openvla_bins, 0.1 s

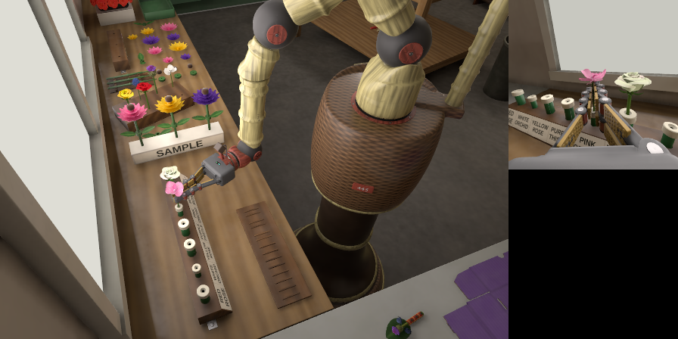R -218 76 1016, -73 51 -45, -68 -54 50, 2. Base. Camera 1772, 0 -68 -73

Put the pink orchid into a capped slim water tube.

128 132 131 128 128 128 0 128 128 128
